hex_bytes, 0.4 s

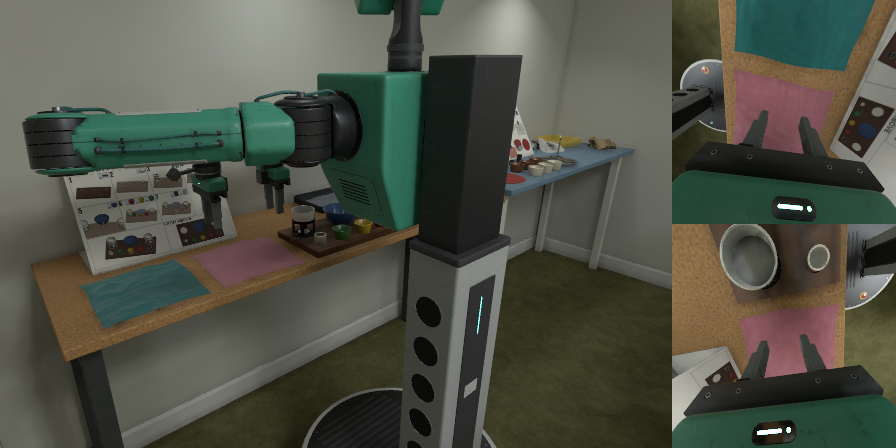R -178 387 1181, 0 100 1, 62 0 -79, 46. L -324 386 1061, 1 100 1, -63 0 78, 46. Base. Camera 523, 0 35 94, 100 1 0

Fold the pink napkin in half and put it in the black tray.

792838B307F980481E94E86F805B48802809826952800800800
